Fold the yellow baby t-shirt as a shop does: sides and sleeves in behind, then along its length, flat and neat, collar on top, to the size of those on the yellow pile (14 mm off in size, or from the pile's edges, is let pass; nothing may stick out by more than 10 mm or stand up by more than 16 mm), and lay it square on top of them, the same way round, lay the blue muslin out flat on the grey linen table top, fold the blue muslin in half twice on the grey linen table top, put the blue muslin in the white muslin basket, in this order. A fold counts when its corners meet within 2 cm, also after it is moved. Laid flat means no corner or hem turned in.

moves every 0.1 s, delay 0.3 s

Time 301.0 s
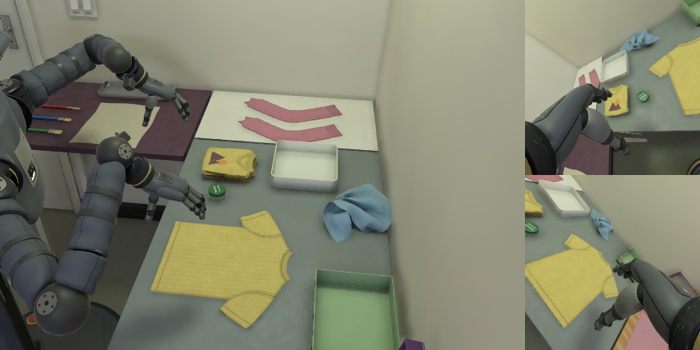C537 R450699471500600500596500528096t515488623i521606624m504606625r487607622l472604602e412689393 L430695567500600500404500472096t515512623i521394624m504394625r487393622l472396602e369668629

hold
B503500495
B510500483
B520499466
R503502499 B529499451
R504502498 L505502497 B535498441
R502501498 B538498435
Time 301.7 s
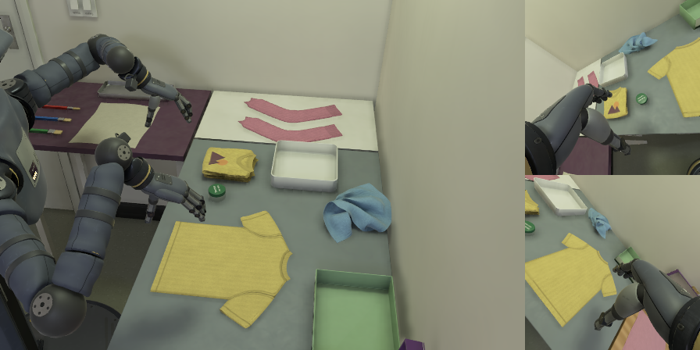C537 R451699467500600500597500525096t515488623i521606624m504606625r487607622l472604602e411689392 L434695565500600500403500475096t515512623i521394624m504394625r487393622l472396602e373668629

B539498433
B538498437
B533498444
B526499456
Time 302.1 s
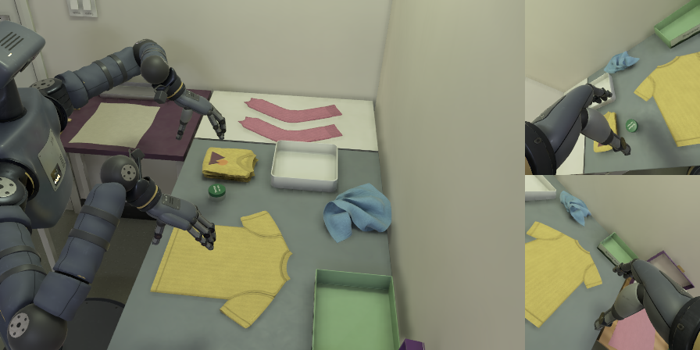C537 R458699447500600500600500506096t515488623i521606624m504606625r487607622l472604602e405689381 L460695545500600500400500493096t515512623i521394624m504394625r487393622l472396602e409668621

L498499501 B517499472
R497498502 B507499488
R498498503 L497498504
L497498503
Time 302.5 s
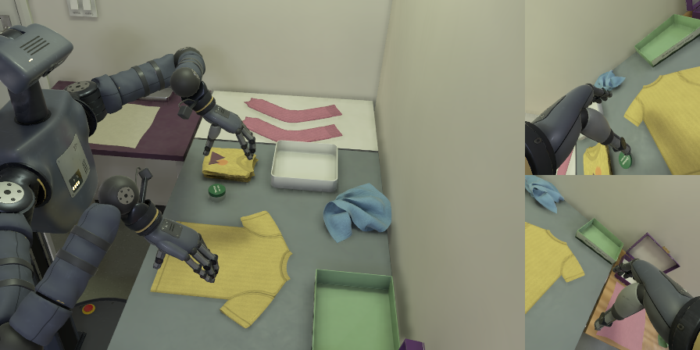C537 R462700428500600500600500491096t515488623i521606624m504606625r487607622l472604602e397689372 L479696525499600500400499509096t515512623i521394624m504394625r487393622l472396602e443668607

hold
hold
hold
hold
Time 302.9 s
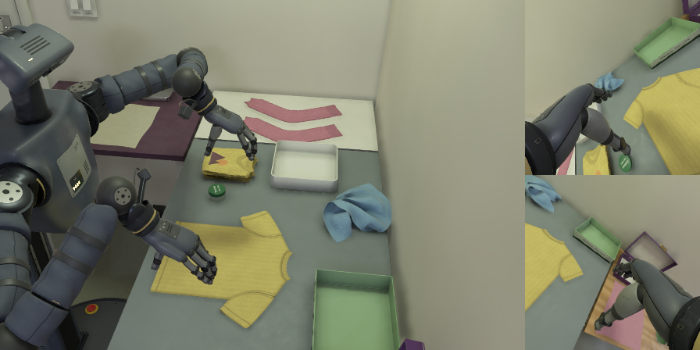C537 R461699428500600500599500490096t515488623i521606624m504606625r487607622l472604602e397689371 L479695525500600500401500510096t515512623i521394624m504394625r487393622l472396602e446668605

hold
hold
hold
R500501504500499500500t500503501i500497501m500497500r500497500l500498501 L501501500500501500500t500497501i500503501m500503500r500503500l500502501 B500500500
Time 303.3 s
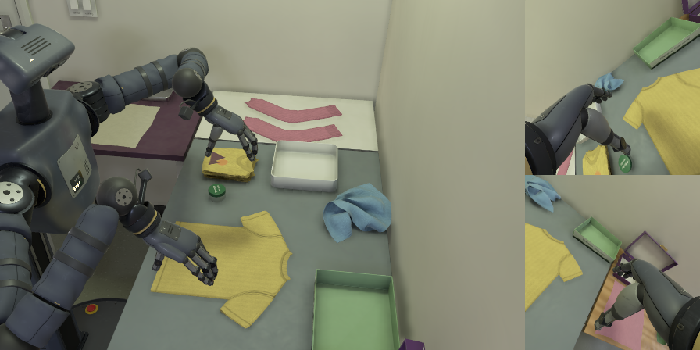C537 R461699428500600500599500490096t515488623i521606624m504606625r487607622l472604602e397689371 L479695525500600500401500510096t515512623i521394624m504394625r487393622l472396602e446668605

R498501510500497500500t500511501i500489501m500488500r500488500l500491504 L501502501500503500500t500489501i500511501m500512500r500512500l500509504
R497502516500495500500t500512501i500489501m500488500r500488500 L502503503500505500500t500488501i500511501m500512500r500512500l500508504
R497503521500494500500t500512500i500488500m500488500r500489500 L503504504500506500500t500488500i500512500m500512500r500512500
R497505526500492500500t500511500i500489500m500488500r500488500l501493503 L504506504500507500500t500489500i500511500m500512500r500512500l501507503
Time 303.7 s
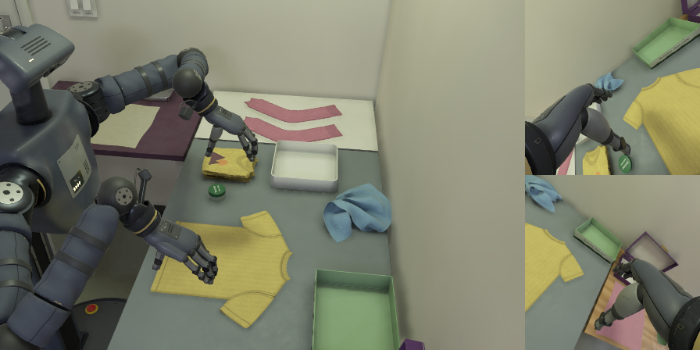C537 R461700429500600500600500491096t515490624i521604625m504604625r488604622l472603603e397689371 L479695525500600500401500512096t515510624i521396625m504396625r488395622l472397603e446668606

R496506530500491500500t500512500i500489500m500488500r500488500l501486503 L505508504500509500500t500488500i500511500m500512500r500512500l501515503
R495508535500489500500t500513500i500489500m500488500r500488500l500481502 L506510505500511500500t500487500i500511500m500512500r500512500l500518502
R494509540500487500500t500511500i500489500m500488500r500488500 L506511506500513500500t500489500i500511500m500512500r500512500l500514500
R494510543500486500500t500510500i500488500m500488500r500488500l500490500 L507512507499514500500t500495500i500506500m500503500r500505500l500503500
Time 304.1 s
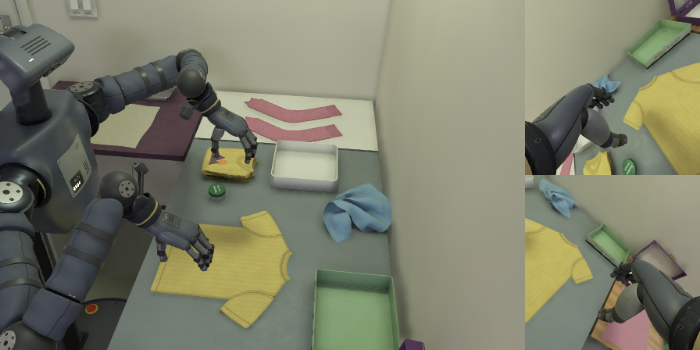C537 R460701439500600500600500502066t515506624i521587626m504587625r488588622l472592608e403691374 L481698526500600500402500522066t515494624i521413626m504413625r488412622l472407608e444670608

R494511544500485500500t500509500i500494500m500495500r500495500 L507514507499515500500t500492499i500505499m500503499r500505500l500502500
R494513543501485500500t500502500i500494500m500495500r500495500 L507515506500515500500t500499500i500504500m500504500r500503500l500502500
R493514542501485500500t500503500 L507515506500515500500t500497500i500503500
R493514540500485500500t500503499i500496499l500499500 L507516505500515500500t501487498i500508499m500504500
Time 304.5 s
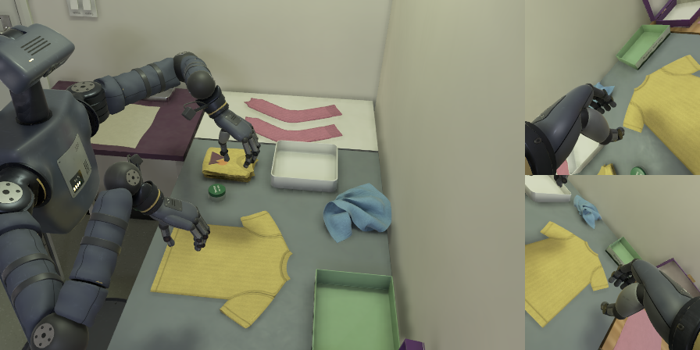C537 R457706457500600499598500521038t515519625i521573626m504572625r488573622l472574609e414694381 L484703529500600500409500541044t515483625i521424626m504423625r488424622l473423609e441675614

R494515539500485500500t501515497i500492498m500496499 L507516505500515499500t500498500i500501500m500501500
R494515537500485500500t500502500i500501500m500499500 L507517505500516500500i500499500
R494515536501485500500i500503501 L507518506500516500500t499506501
R494516534501485500500i500504501 L507518505499515500500i500498500
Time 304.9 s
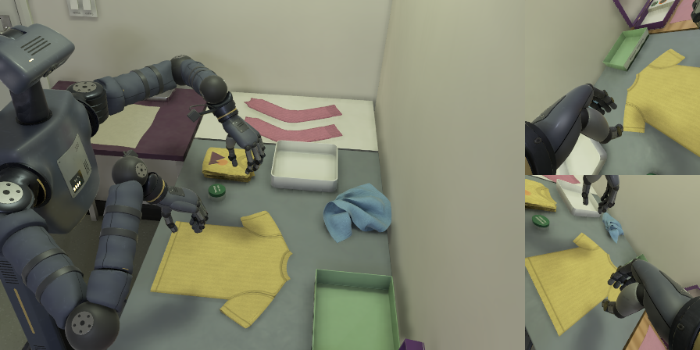C537 R454712475500600500590500544029t515524624i521568625m504569625r488569622l472572609e424699391 L487710531500600500421500561029t516474624i521431625m504428625r488427622l473425609e437680618

R494517532500485500500m500501500 L507518504499515500500e498505501
R494518531500485500500 L507518504500515500500
R494518530501485500500t500499500 L507518505500515500500
R494518528501484500500 L506519504500516500500
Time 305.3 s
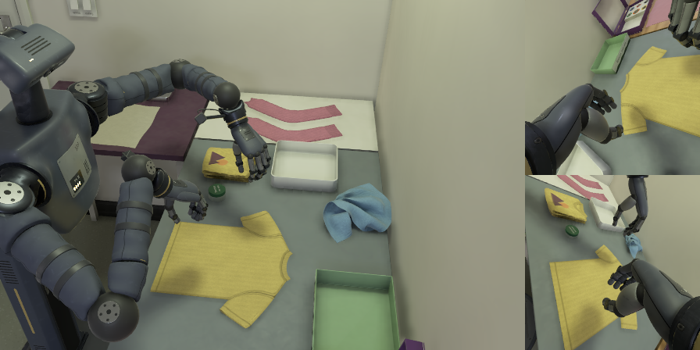C537 R451719491500600500577500563028t515526624i521569626m504568625r488569622l472571609e430705401 L490718534500600500438500578035t515478624i521428625m504428625r488427622l473425609e435684620

R495518527500485500500 L506519503500516499500
R494518526500485500500 L507520503500515499500
R494519524501485500500 L507520504500515500500
R494519522501485500500 L506520503500516500500
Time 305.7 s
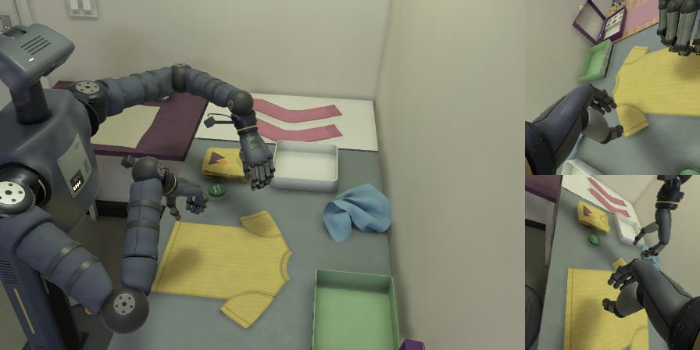C537 R449727504500600500560500580029t515525624i521569626m504569625r488569622l472571609e433710410 L493726535500600500458500591036t515479624i521428625m504428625r488427622l473425609e435687619

R495519521501485500500 L506520503500515500500
R495520519500487500500 L507521503500513500500
R495521517500489500500 L507522503501511500500
R495521516501490500500 L506522502501510499500
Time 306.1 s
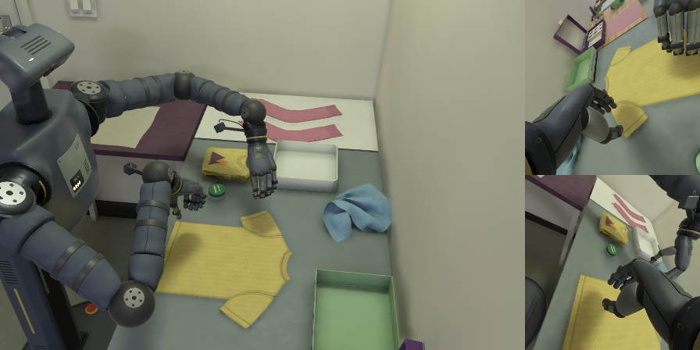C537 R446735515500600500540500592029t515525624i521569626m504569625r488569622l472571609e434714416 L496735537500600500481500598036t515479624i521428625m504428625r488427622l473425609e437692616

R495521513501491500500 L505521502500510499500
R496519510500492500500 L504518501500508500500
R497517509500493500500 L504516501500507500500
R497514507500494500500e500502504 L503514501500506500500e505503493
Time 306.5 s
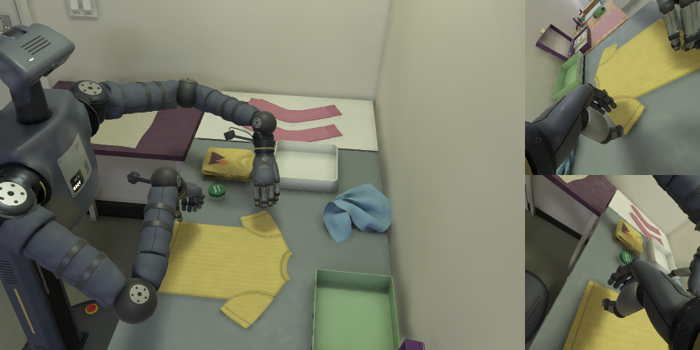C537 R444745522500600500524500597029t515525624i521569626m504569625r488569622l472571609e434718422 L499745538500600500498500600036t515479624i521428625m504428625r488427622l473425609e440697611

R498511505500496499500 L503511501500504500500
R499507503500497499500 L502507500500503500500
R498505502500498500500 L501505500500502500500
hold
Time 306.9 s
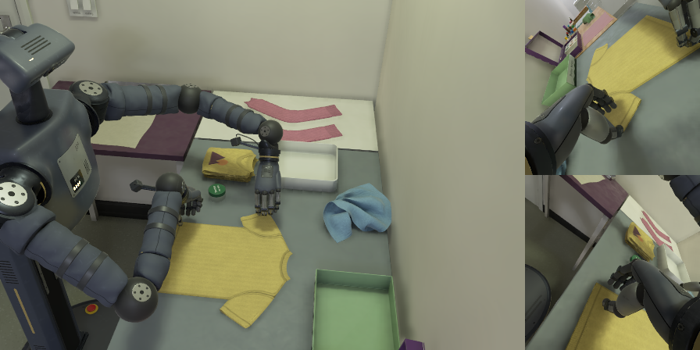C537 R443752526500600500514500599029t515525624i521569626m504569625r488569622l472571609e434721424 L501752539500600500508500600036t515479624i521428625m504428625r488427622l473425609e442699608

L500501500
hold
hold
R500504499500499500500 L499504499499501500500
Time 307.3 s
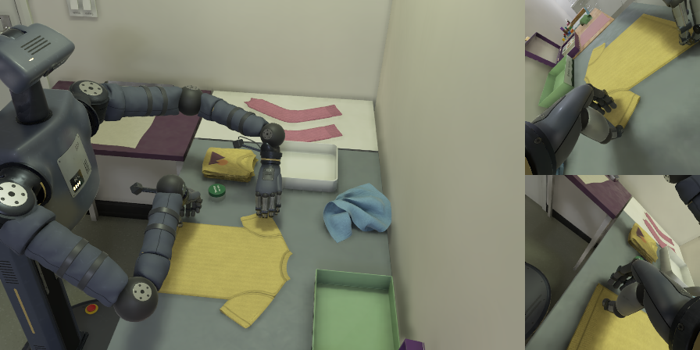C537 R442754527500600500511500599029t515525624i521569626m504569625r488569622l472571609e434721425 L501754539500600500510500599036t515479624i521428625m504428625r488427622l473425609e443700606

R500508499 L499508499498501500500
R500510499 L500509499497500500500
R500509500501500500500 L500508499497500500500
R500506500 L499505499498500500500
hold
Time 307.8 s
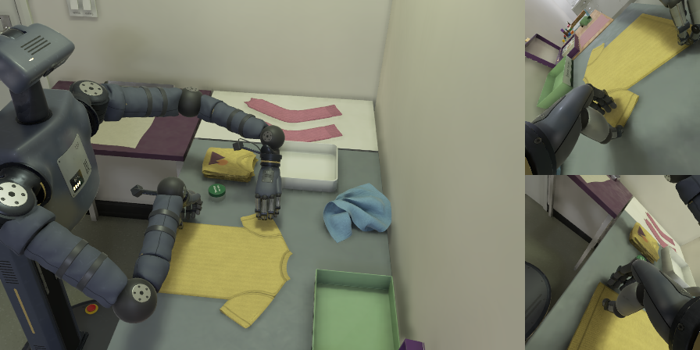C537 R442756527500600500510500599029t515525624i521569626m504569625r488569622l472571609e433722425 L501756538500600498511502599036t515479624i521428625m504428625r488427622l473425609e442702606

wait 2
L500500500
R500501500 L500501500
R500502500 L500503500
R499503500 L500503500
R499503500 L500503500
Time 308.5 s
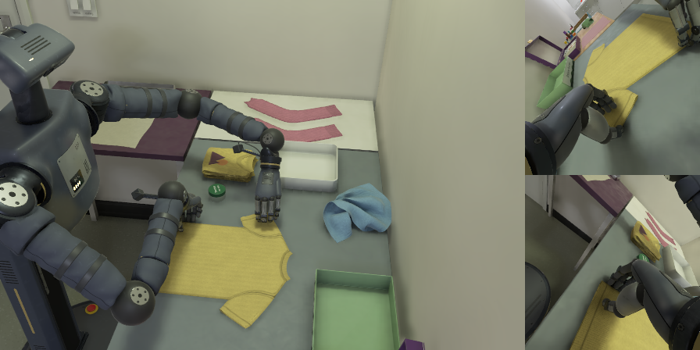C537 R442758527500600501510499599029t515525624i521569626m504569625r488569622l472571609e432723424 L501758538500600495511505599036t515479624i521428625m504428625r488427622l473425609e442703606

R500503500
hold
hold
hold
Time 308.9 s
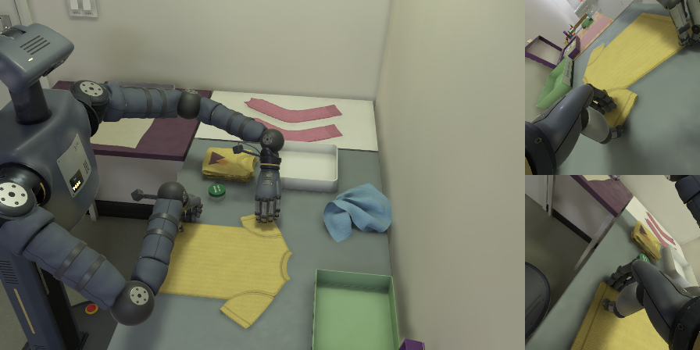C537 R442759527500600501510499599029t514525624i521569626m504569625r488569622l472571609e432723424 L501759538500600495511505599036t515479624i521428625m504428625r488427622l473425609e442704606

R500502500t501500501
hold
hold
Rt502500500
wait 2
R500502499t501506500i500494500m500495500r500495500l500495500 L500504500t500495500i500504500m500505500r500505500l500505500
R500503498 L500503499
R500503498i500494500m500495500r500494500l500495500 L500503498i500504500m500505500r500505500l500505500
R500503498t500505500i500494500m500495500r500494500l500495500 L500504497501500500500t500495500i500504500m500505500r500505500l500505500
R500503498t500505500i500494500m500495500r500494500l500495500 L500503497i500504500m500505500r500505500l500505500
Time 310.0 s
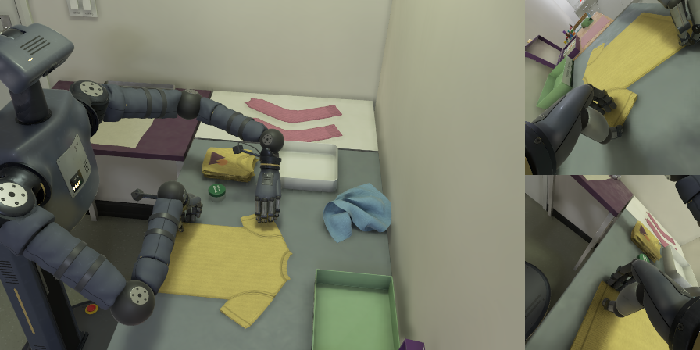C537 R442758527500600500510500599027t515526625i521568626m504568625r488568622l472570609e432723424 L501759538500600495511504599034t515478624i521428625m504429625r488428622l472426609e442704606

R500503498t500506500i500494500m500495500r500494500l500495500 L500503497t500495500i500504500m500505500r500505500l500505500
R500503498t500506500i500494500m500495500r500494500l500495500 L500503498500500501500t500495500i500504500m500505500r500505500l500505500
R500503497t500506500i500494500m500495500r500494500l500495500 L500503498501500501500t500495500i500504500m500505500r500505500l500505500
Rt501506500i500493500m500495500r500494500l500495500 L499503498t500495500i500504500m500505500r500505500l500505500
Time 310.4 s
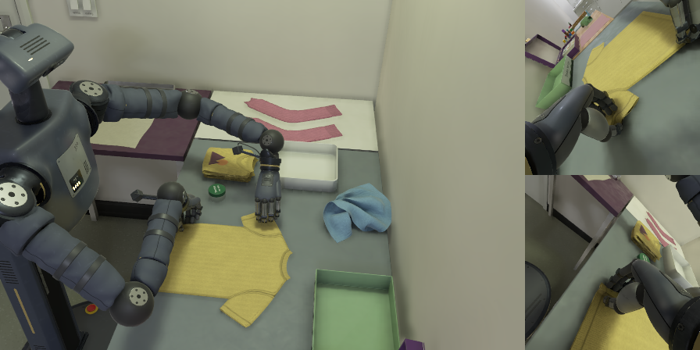C537 R442758526500600500510500599014t515531625i521559626m504561625r488560622l472563609e432723424 L501759537500600497511503599023t515473624i521434625m504436625r488435622l472433609e442703605

R500503498t501507500i500493499m500494500r500494500l501495500 L499503498501500500500t500495500i500504500m500505500r500505500l500505500
R500503498t500508499i500494498m500494499r500494499l501495500 L500504498t500495500i500504500m500505500r500505500l500505500
Rt500506499m500494499l500495500 L500504499t500495500i500504500m500505500r500506500l500505500
R501504499t501511496i499493497m500496498l500495500 L500504499t500495500i500504500m500505500r500506500l500505500
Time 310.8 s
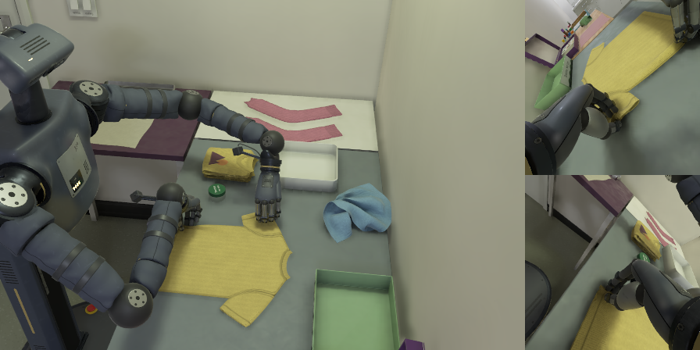C537 R442758525500600501510499599002t515537625i521553626m504555626r487553622l472557609e431723423 L501759536500600497511503599012t515468624i521439625m504442625r488441622l472440609e443703604

Rt503526489i498485494m501493496r500499500 L500505500501500501500t500494500i500504500m500505500r500506500l501505500
Rt506539479i497477489m501489493 Lt500494499i500504500m500505500r500505500l501505500
Rt507543476i496475488m501488493 Lt500492499i500505500m500501500
Rt507542476 Lt500496499i500506500l500502500
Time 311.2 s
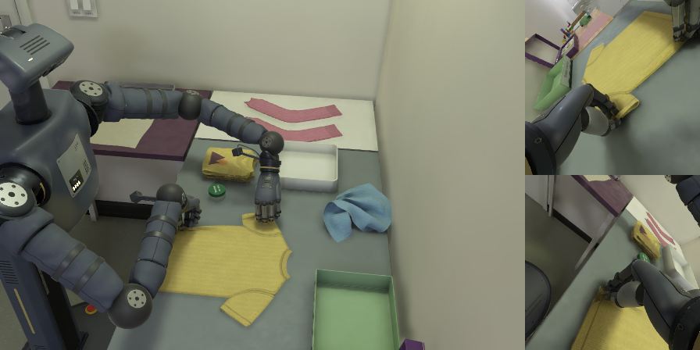C537 R442758525500600501510499599000t514538626i522552626m504552626r487548621l472551609e431723422 L501759535500600498511502599002t515463625i521444625m504447625r488448622l472446609e443704604

R501504500 Li500506499
Rt508542476i496476488m502487493 Lt501488496m500503498
Lt502472489i499513494m500508496
Lt505459479i498520490m501511494
